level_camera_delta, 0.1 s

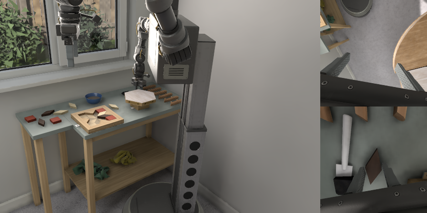R -114 866 2010, 0 100 0, 78 0 -63, 41. L -282 289 947, 0 100 0, 16 0 -99, 110. Base. Camera 892, 3 43 90, 100 -6 0

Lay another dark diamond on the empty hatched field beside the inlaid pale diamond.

R500500500500500500466 L500500500 B500500500
